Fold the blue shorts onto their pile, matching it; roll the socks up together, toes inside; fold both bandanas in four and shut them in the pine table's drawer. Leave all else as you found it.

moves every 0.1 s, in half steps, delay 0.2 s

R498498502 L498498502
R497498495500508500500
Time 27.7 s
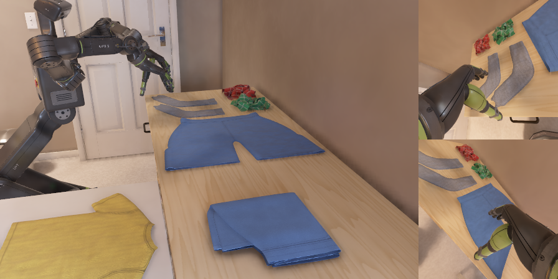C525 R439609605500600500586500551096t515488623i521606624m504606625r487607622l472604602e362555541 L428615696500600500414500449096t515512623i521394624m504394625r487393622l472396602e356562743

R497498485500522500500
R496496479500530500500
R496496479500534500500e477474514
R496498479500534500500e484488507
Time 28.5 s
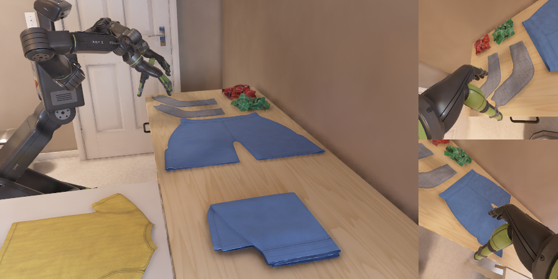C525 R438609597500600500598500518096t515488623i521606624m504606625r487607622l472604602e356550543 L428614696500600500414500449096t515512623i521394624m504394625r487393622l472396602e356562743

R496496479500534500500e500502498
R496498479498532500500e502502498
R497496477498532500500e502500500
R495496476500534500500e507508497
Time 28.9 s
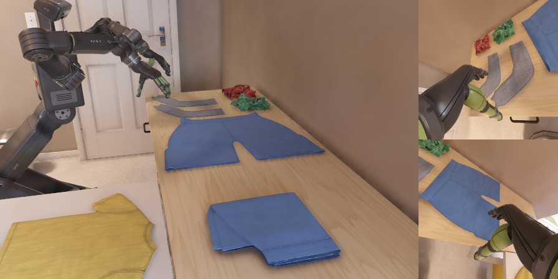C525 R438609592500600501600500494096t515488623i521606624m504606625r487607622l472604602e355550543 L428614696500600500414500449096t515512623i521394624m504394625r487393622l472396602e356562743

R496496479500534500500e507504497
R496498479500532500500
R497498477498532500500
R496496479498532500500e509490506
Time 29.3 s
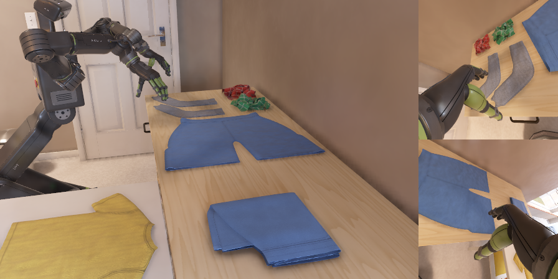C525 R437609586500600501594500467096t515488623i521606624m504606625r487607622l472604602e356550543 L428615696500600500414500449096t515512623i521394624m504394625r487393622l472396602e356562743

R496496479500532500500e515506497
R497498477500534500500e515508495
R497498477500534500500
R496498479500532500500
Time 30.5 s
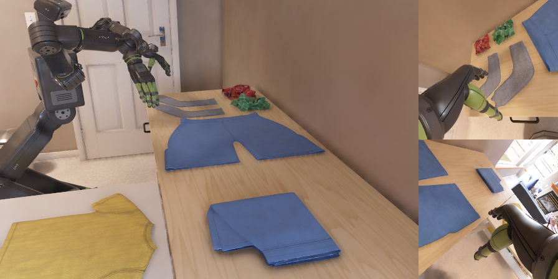C525 R436608574500600500559499419096t515488623i521606624m504606625r487607622l472604602e362545547 L428614696500600500414500449096t515512623i521394624m504394625r487393622l472396602e356562743

hold
R495496503
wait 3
B501498499
B505493496
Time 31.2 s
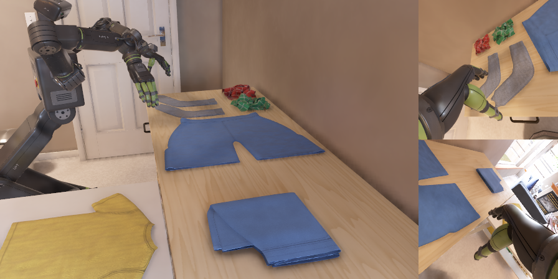C525 R436608574500600500559499419096t515488623i521606624m504606625r487607622l472604602e361545547 L428614696500600500414500449096t515512623i521394624m504394625r487393622l472396602e356562743

B511485492
B517477488
B522470485
B526464481
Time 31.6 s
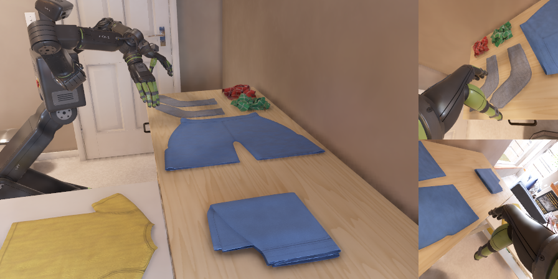C525 R439607570501600499557499418096t515488623i521606624m504606625r487607622l472604602e363545545 L432614693501600500413501451096t515512623i521394624m504394625r487393622l472396602e361562741

B529458478
B533453476
B535449474
B538446472
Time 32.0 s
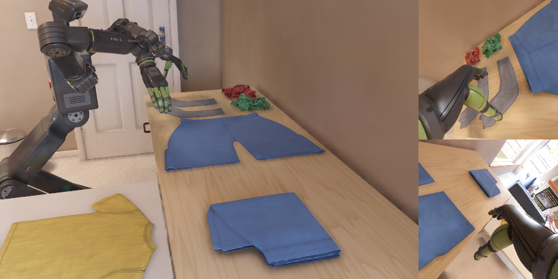C525 R455608552500600499552499414096t515488623i521606624m504606625r487607622l472604602e378545531 L456614675500600500410500457096t515512623i521394624m504394625r487393622l472396602e390562727

B540443470
B540443470
B540442470
B539443471
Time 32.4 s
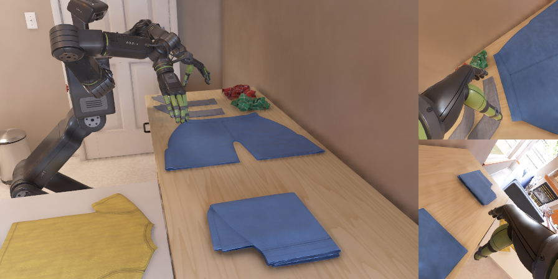C525 R470608531500600500545499411096t515488623i521606624m504606625r487607622l472604602e390545519 L481615653500600500407500464096t515512623i521394624m504394625r487393622l472396602e414562713

B538445472
B536449473
B533453475
B529459478
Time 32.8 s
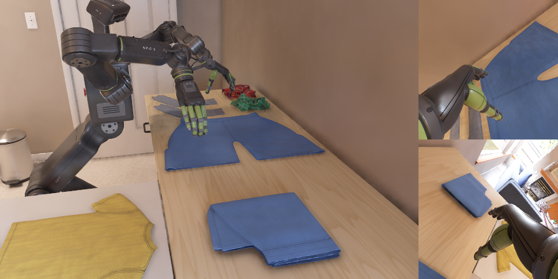C525 R486608505500600500537500407096t515488623i521606624m504606625r487607622l472604602e405545500 L507615626500600500404500472096t515512623i521394624m504394625r487393622l472396602e446562691

B526464482
B522470484
B517476488
B511484491
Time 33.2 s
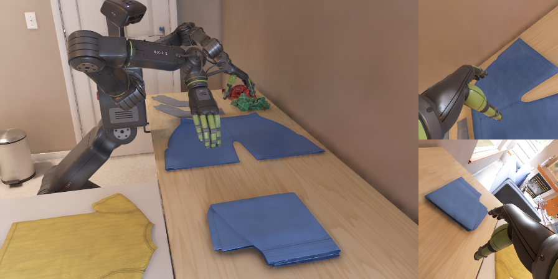C525 R495608486500600500531500405096t515488623i521606624m504606625r487607622l472604602e415545485 L525614605500600500402500478096t515512623i521394624m504394625r487393622l472396602e469562673

B506492496
hold
hold
hold
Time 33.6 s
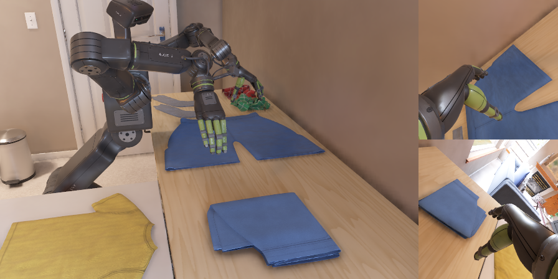C525 R498608479500600500529500404096t515488623i521606624m504606625r487607622l472604602e418545478 L530615597500600500402500480096t515512623i521394624m504394625r487393622l472396602e478562666

hold
hold
hold
hold
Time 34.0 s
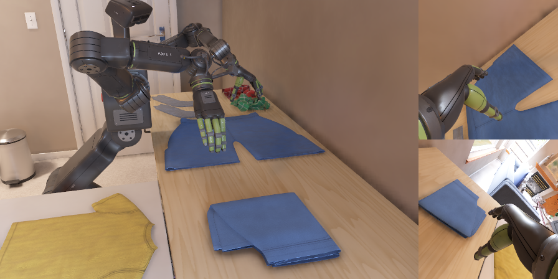C525 R498608479500600499529499404096t515488623i521606624m504606625r487607622l472604602e419545478 L530614598500600500402500480096t515512623i521394624m504394625r487393622l472396602e478562665

hold
hold
hold
hold
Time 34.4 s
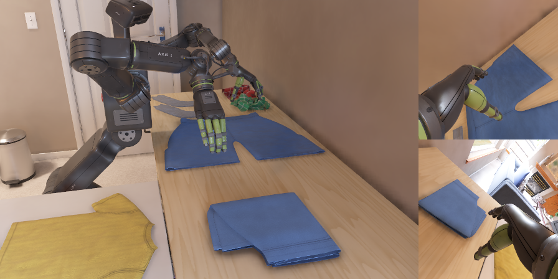C525 R498608479500600499529499404096t515488623i521606624m504606625r487607622l472604602e419545478 L530614598500600500402500480096t515512623i521394624m504394625r487393622l472396602e478562665

L496502497496500501500
L494506491489498506500
L489510483481498510500e502504502
L485512476475496513500e499502504
L480512467468494518500e500506508
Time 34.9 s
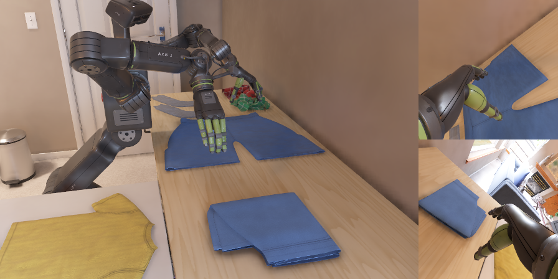C525 R498608479500600499529499404096t515488623i521606624m504606625r487607622l472604602e419545478 L529616596497600494402496480096t515512623i521394624m504394625r487393622l472396602e478563666

L474512458458490524500e502512511
L473506452450488526500e501512516
L472500447444484531500e500516518
L473488443439478536500e503520517
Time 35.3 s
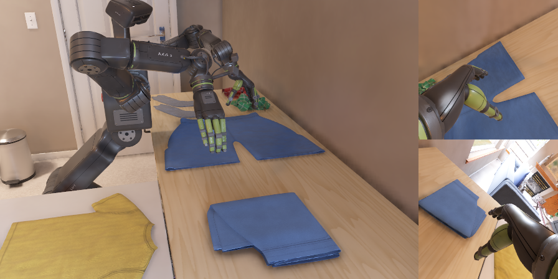C525 R498608479500600499529499404096t515488623i521606624m504606625r487607622l472604602e419545478 L524618586484593468405476478096t515512623i521394624m504394625r487393622l472396602e478564667

L475474442432472541500e502522521
L483456443427468546500e499520524
L496442450422462551500e499522524
L512428460419456557500e499526526
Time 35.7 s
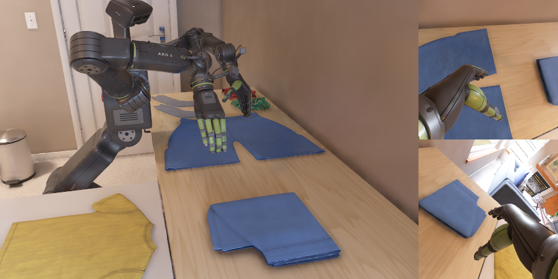C525 R498608479500600499529499404096t515488623i521606624m504606625r487607622l472604602e419545478 L518614572471561426421441482096t515512623i521394624m504394625r487393622l472396602e478568672

L532416476416450562500e499528524
L553412499415446566500e496528528
L577414524414440570500e494528529
L594426550415438572500e494530527
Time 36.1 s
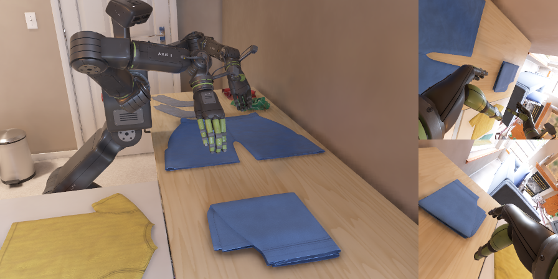C525 R498608479500600500529500404096t515488623i521606624m504606625r487607622l472604602e419545478 L523595563489496401457410508096t515512623i521394624m504394625r487393622l472396602e478573677

L608444580413434576500e492532531
L617468606414430578500
L618500631416428580500
L609532652416426579500
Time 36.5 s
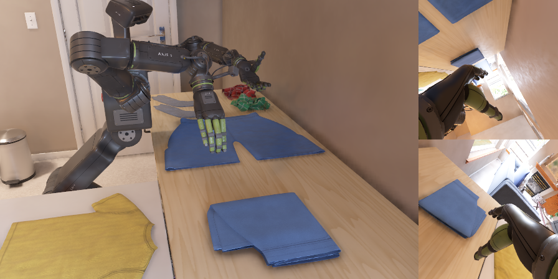C525 R498608479500600499529499404096t515488623i521606624m504606625r487607622l472604602e419545478 L547579577549449429493417555096t515512623i521394624m504394625r487393622l472396602e476579684

L593554662414426580500
L570562666408430581500
L548568663400432579500e481518531
L523576652399432573500e479512530
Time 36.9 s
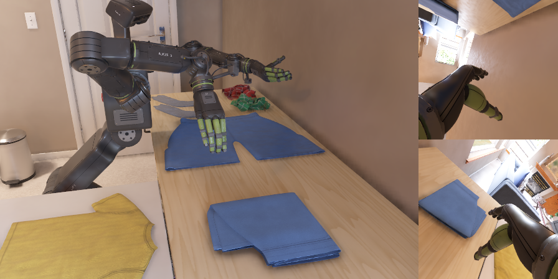C525 R498608479500600499529499404096t515488623i521606624m504606625r487607622l472604602e419545478 L571587612596473499490463592096t515512623i521394624m504394625r487393622l472396602e474585690

L502580637403432565500e480512528
L485584621408432558500e480512527
L472582606415432554500e481510523
L463578588422434549500e484506519
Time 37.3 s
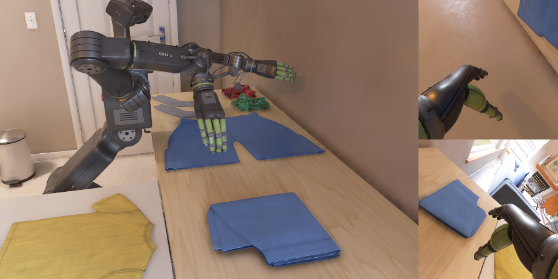C525 R498608479500600500529499404096t515488623i521606624m504606625r487607622l472604602e419545478 L575607645582540541449517584096t515512623i521394624m504394625r487393622l472396602e469589697

L456570573430436543500e481508521
Re500494500 L451558559437440538500e484506519
L451552549446446534500e486508518
L453544537455450531500e489508514
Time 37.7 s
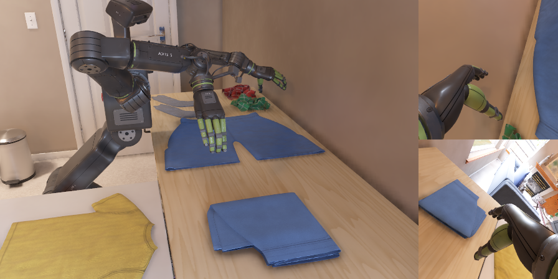C525 R498608479500600499529499404096t515488623i521606624m504606625r487607622l472604602e419545478 L566625662539586534411527536096t515512623i521394624m504394625r487393622l472396602e465591702

L457536530462456527500e491504512
L463528523469464522500e490506510
L468518518476470517500e492502509
L475514511483478515500
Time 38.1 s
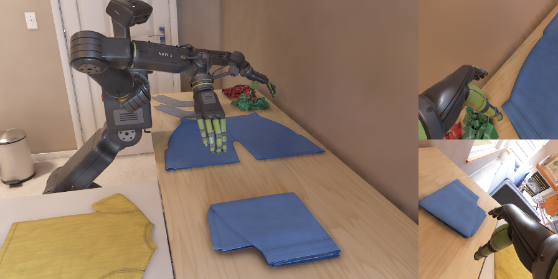C525 R498608479500600499529499404096t515488623i521606624m504606625r487607622l472604602e419545478 L555636669510599511401511495096t515512623i521394624m504394625r487393622l472396602e462593705

L484508507490486510500
L491502504495492505500
hold
hold
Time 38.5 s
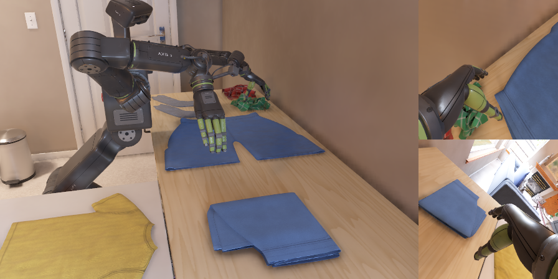C525 R498608479500600499529499404096t515488623i521606624m504606625r487607622l472604602e419545478 L550638671500600501402500480096t515512623i521394624m504394625r487393622l472396602e461593706

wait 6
R500500500502500500500
R506504501504498499500
R512510500509496498500e503522484
R516514499511496496500e507532477
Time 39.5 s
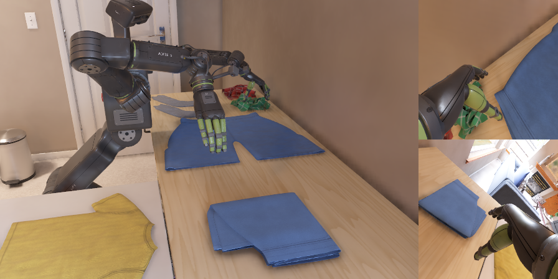C525 R498608479500600500529500404096t515488623i521606624m504606625r487607622l472604602e419545478 L550638671500600500402500480096t515512623i521394624m504394625r487393622l472396602e461593706

R523520499515494497500e510538473
R531526500517492495500e514544472
R536532503520490494500e519554469
R543536507522488494500e525558468
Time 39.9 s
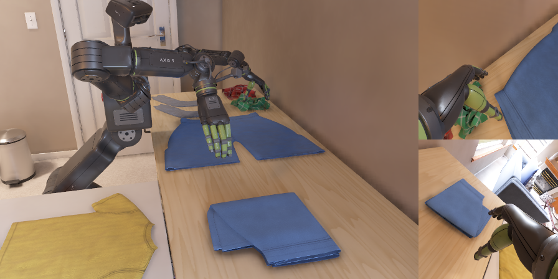C525 R502612479502600508533507406096t515488623i521606624m504606625r487607622l472604602e420551474 L550638671500600500402500480096t515512623i521394624m504394625r487393622l472396602e461593706

R550542513526486495500e533568468
R557546520526484493500e539572471
R565550530526480491500e546580475
R569552539524478493500e559580482
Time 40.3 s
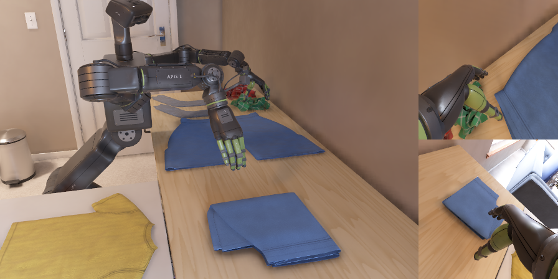C525 R512620481503597525541522411096t515488623i521606624m504606625r487607622l472604602e426564467 L550638671500600500402500480096t515512623i521394624m504394625r487393622l472396602e461593706

R576552548522476492500e568578490
R581550562520474490500e574578497
R584548575520472490500e580576507
R588544590519468490500e588572518
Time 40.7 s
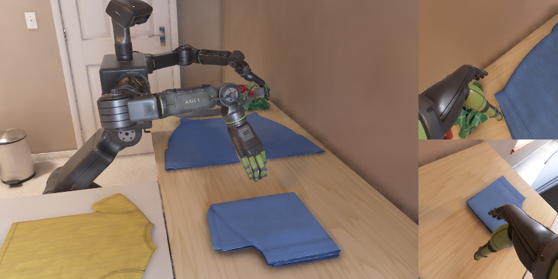C525 R527632490502590543556535425096t515488623i521606624m504606625r487607622l472604602e438581463 L550638671500600500402500480096t515512623i521394624m504394625r487393622l472396602e461593706

R587540602515466489500e594564528
R585530610509466488500e592550538 L498496502
R583522622507464485500e598538549
R577516629503464484500e598532559
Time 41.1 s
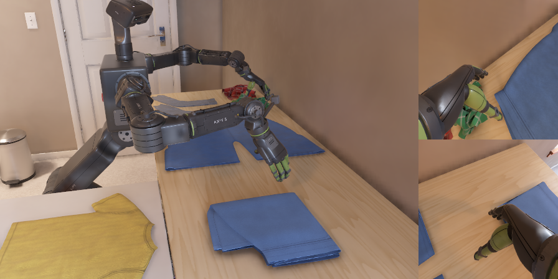C525 R545642509496583555574540445096t515488623i521606624m504606625r487607622l472604602e457597467 L550638671500600500402500480096t515512623i521394624m504394625r487393622l472396602e461593706

R573506630499464484500e594522567
R566498622493464484500e587510571
R561494609485464483500e581496574
R557488598477464481500e575490579
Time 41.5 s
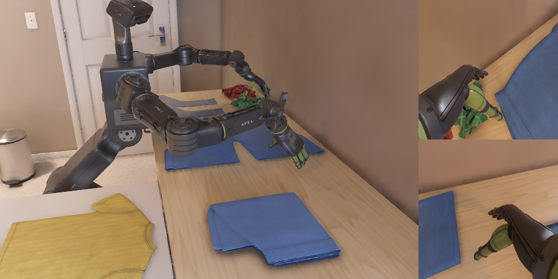C525 R564646539489583555591531472096t515488623i521606624m504606625r487607622l472604602e482604483 L550638671500600500402500479096t515512623i521394624m504394625r487393622l472396602e461593706

R554482583473466482500e565484579
R549478569471468482500e557480577
R543474560469472481500e546472571
R538470553471474484500
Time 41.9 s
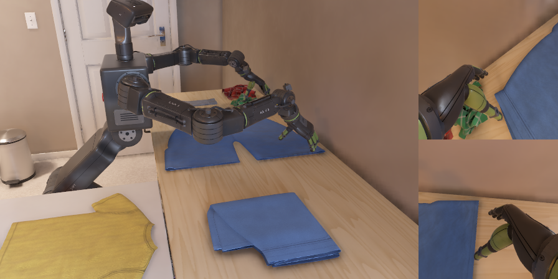C525 R576645556487591539598518491096t515488623i521606624m504606625r487607622l472604602e494602496 L550638671500600500402500480096t515512623i521394624m504394625r487393622l472396602e461593706

R531468547472476486500
R524470540476480487500
R521470535478484487500
R515474526482488490500e514478540
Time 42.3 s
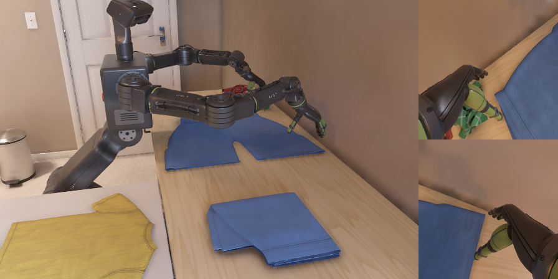C525 R585639567492598516599507509096t515488623i521606624m504606625r487607622l472604602e502596510 L550638671500600500402500480096t515512623i521394624m504394625r487393622l472396602e461593706

R510478519488490491500e510480531
R506486511491494494500
R503492507
hold
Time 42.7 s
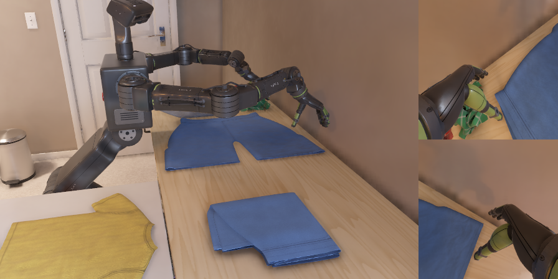C525 R589634573499600502598501519096t515488623i521606624m504606625r487607622l472604602e505591519 L550638671500600500402500480096t515512623i521394624m504394625r487393622l472396602e461593706

hold
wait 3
R496498497
hold
R496498497
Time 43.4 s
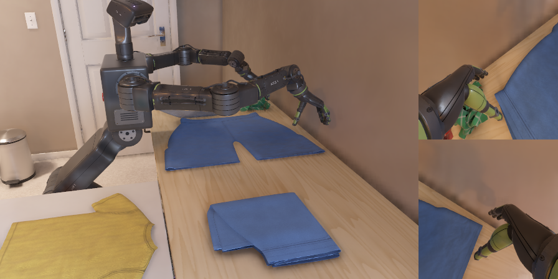C525 R590633574500600500598500520096t515488623i521606624m504606625r487607622l472604602e506591520 L550638671500600500402500480096t515512623i521394624m504394625r487393622l472396602e461593706

hold
hold
R502508500t500503501i500497501m500496500r500497500l500498501 L498506502t500497501i500503501m500504500r500504500l500502501
R506516499t500512501i500488501m500488500r500488500l500491505 L498512502t500489501i500512501m500512500r500512500l500509505
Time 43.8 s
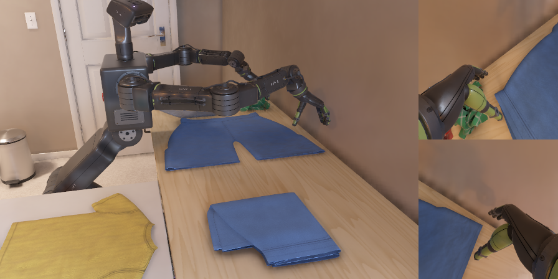C525 R589633573500600500598500520096t515488623i521606624m504606625r487607622l472604602e506591520 L550638671500600500402500480096t515512623i521394624m504394625r487393622l472396602e461593706

R508522502m500488500r500488500l500492504 L498516502t500488501m500512500r500512500
R510522502t500512500i500489500m500488500r500489500l501493503 L498516502t500488500i500511500m500512500r500512500l501507503
R510520500t500511500i500489500m500488500r500488500l501489503 L498516502t500489500i500511500m500512500r500512500l501511503
R508520500t500513500i500488500m500488500r500488500l500488502 L498516502t500488500i500512500m500512500r500512500l500512502
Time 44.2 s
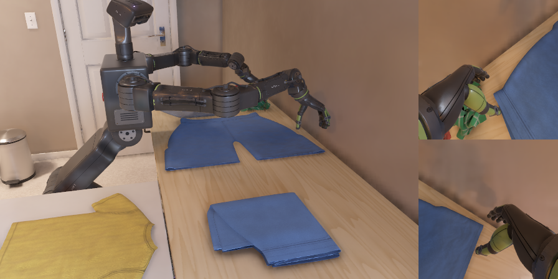C525 R591637574500600500598500520080t515499624i521594625m504595625r488595622l472595607e506592521 L550641671500600500402500480080t515501625i521406625m504405625r488405622l472404607e460594707

R508520502t500506500i500490500m500494500r500490500l499496500 L498516500t500497500i500499500m500500499r500505500l499504500
R508520502t500504500i500496500m500495500r500495500 L498516500t500489500i500503500m500502500r500504500l500503499
R508520500t500499500i500500499m500499500l500499499 L498516502t500497500i500504500m500505500r500503500
R508522500t500508500i500497500m500497500r500499500 L498516502t500497500i500504500m500505501l500502500
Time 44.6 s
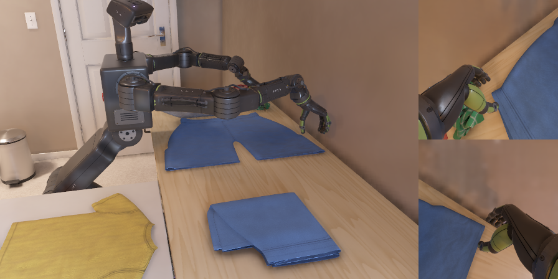C525 R594643574500600500598500520055t515511624i521580626m504582625r488581622l472585609e507595524 L550646672500600500402500479060t515489625i521414626m504414625r488417622l472416609e460597707

R508522502t500503500i500499500 L498516502m500501500
R510520502t500507499i500495500m500497499 L498516500t501486498i500506499m500502499
R510518500t500499500i500501500m500499500 L498516502t500500499i500501500m500501500
R508520500i500501500 L498516502t500492499i500506500m500504500
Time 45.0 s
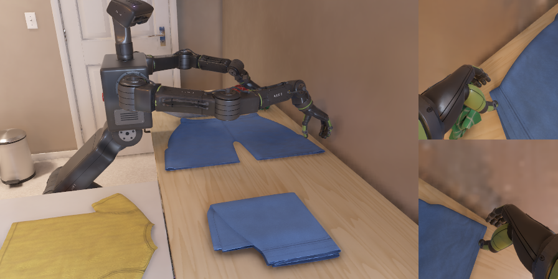C525 R596647574500600500598500520049t515515625i521579625m504580625r488580622l473582609e507597527 L550649672500600500402500479052t515486625i521418626m504419625r488420622l472418609e460598707

R508522500 L498516502t499507500i500499500m500501500
R508522502 L496516499t500505501
R508520502 L496516499m500499500
R508518502 L498514502
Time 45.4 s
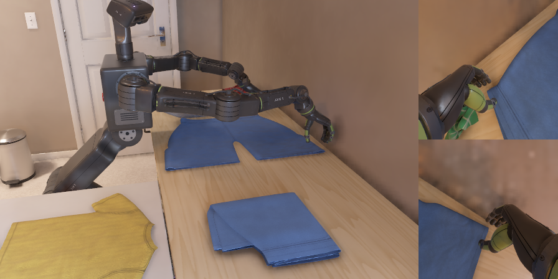C525 R598652574500600500598500520049t515515624i521579625m504579625r488580622l473582609e507600531 L550653672500600500402500479045t515482624i521423625m504422625r488420622l472418609e460600707

R504510501
L498500500
L498498498500502498500
hold
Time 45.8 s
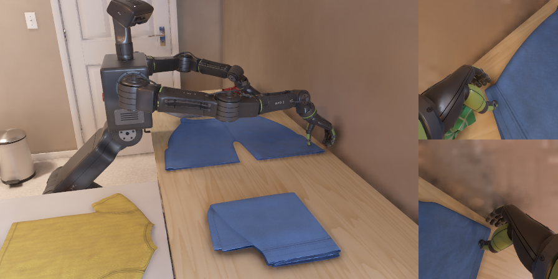C525 R600656575500600500598500520050t515515625i521579625m504579625r488580622l473582609e508602535 L550656673500600500402500479050t515486625i521421625m504421625r488420622l472418609e460602707

R496498499 L498498500500500500500
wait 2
R498500500 L498500500
R498502500 L498502500
R496504499 L498504500
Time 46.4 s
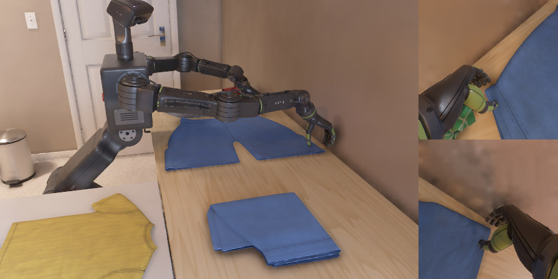C525 R600656575500600500598500520050t515515625i521579625m504579625r488580622l473582609e508602535 L550656672500600500402500480050t515486625i521421625m504421625r488420622l472418609e460602707

R496504497 L498504500
R496504497 L498504500
R496502499 L498502500
R496502499 L498502498
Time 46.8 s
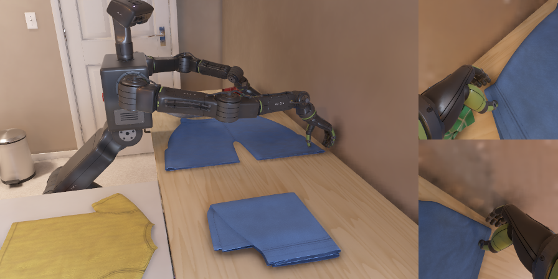C525 R600657575500600500598500520050t515515625i521579625m504579625r488580622l473582609e508602535 L550657673500600500402500480050t515486625i521421625m504421625r488420622l472418609e460602707

R496504499 L498504498
R498504500 L498504500
R498504500 L498504500
hold
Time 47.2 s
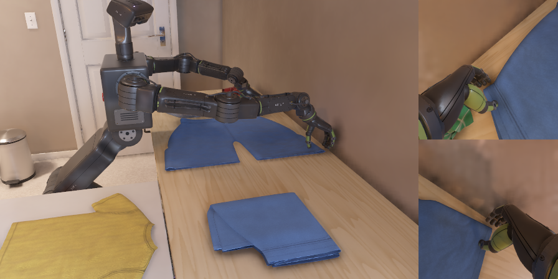C525 R600658575500600500598500520050t515515625i521579625m504579625r488580622l473582609e508603535 L550658672500600500402500480050t515486625i521421625m504421625r488420622l472418609e460603706

R496504499 L496504499t500499500
R498504500
R498504500
hold
